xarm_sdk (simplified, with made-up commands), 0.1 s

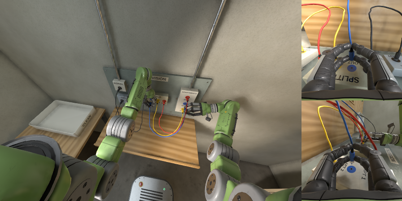R 567 -170 253, 2 93 -38, -6 38 92, 0, tips 19 -5 146, 18 9 148, -18 12 146, -18 -12 146. L 579 92 254, -2 -14 -99, 5 99 -14, 0, tips 18 7 147, 18 -9 147, -18 -12 145, -18 12 146. Base. Head 9 48. Camera 112 11 828, 66 11 -75, 16 -99 0
right.set_servo_cartesian([567.0, -170.2, 253.1, 112.1, 3.6, -180.0])
right.set_gripper_position(0)
right.move_thumb(19.0, -4.7, 146.5)
right.move_index(18.4, 9.5, 147.8)
right.move_middle(-18.4, 11.7, 146.0)
right.move_ring(-18.4, -11.5, 145.6)
left.set_servo_cartesian([579.0, 91.9, 254.5, -171.9, -0.9, 177.2])
left.set_gripper_position(0)
left.move_thumb(18.4, 6.5, 146.9)
left.move_index(18.4, -8.6, 146.9)
left.move_middle(-18.4, -11.6, 145.3)
left.move_ring(-18.4, 11.7, 145.8)
base.move(0.0, 0.0, 0.0)
head.move(9.1, 48.1)

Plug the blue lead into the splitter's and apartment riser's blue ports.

right.set_servo_cartesian([577.3, -169.6, 254.0, 112.1, 3.5, -179.5])
right.move_thumb(18.6, 30.8, 119.3)
right.move_index(18.4, -40.5, 104.4)
right.move_middle(-18.4, -35.2, 108.7)
right.move_ring(-18.4, 33.8, 109.2)
left.set_servo_cartesian([589.3, 92.5, 253.7, -172.2, -1.0, 177.2])
left.move_thumb(18.4, -29.7, 119.8)
left.move_index(18.4, 40.3, 104.8)
left.move_middle(-18.4, 33.8, 109.3)
left.move_ring(-18.4, -34.8, 108.8)
base.move(0.1, 0.0, 0.0)
head.move(9.2, 47.9)
